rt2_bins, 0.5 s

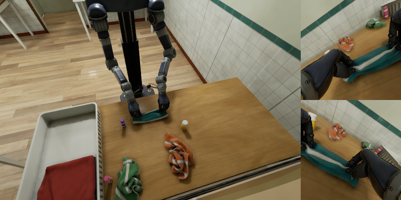R 634 -76 844, 30 18 -94, 95 0 31, 2, tips 17 37 125, 24 54 127, 4 55 125, -13 50 122, -28 51 110. L 634 92 844, 30 -18 -94, -95 0 -31, 0, tips 16 -38 125, 25 -53 126, 3 -53 126, -13 -50 122, -28 -52 109. Base. Camera 1154 -122 1733, -58 15 -80, 26 96 -1

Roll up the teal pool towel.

0 141 127 128 127 127 128 166 127 103 131 128 143 128 128 138 129 129 137 127 129 140 128 142 128 127 128 128 128 177 126 150 132 128 112 129 128 116 129 129 117 128 129 118 127 128 128 128
